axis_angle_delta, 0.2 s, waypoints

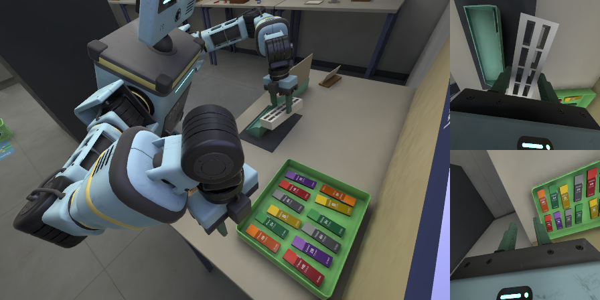R 469 -481 210, 0 0 -100, 53 85 0, 34. L 529 25 113, 14 -10 -99, 82 -54 17, 53. Base. Camera 551 -635 582, -27 64 -72, 96 26 -13

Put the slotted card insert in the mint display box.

right position: 0.0 0.0 0.0; rotation: -0.10 -0.99 -0.12 0.1
left position: 0.0 0.0 0.0; gripper: 5.0
base: -0.4 -1.0 4.6
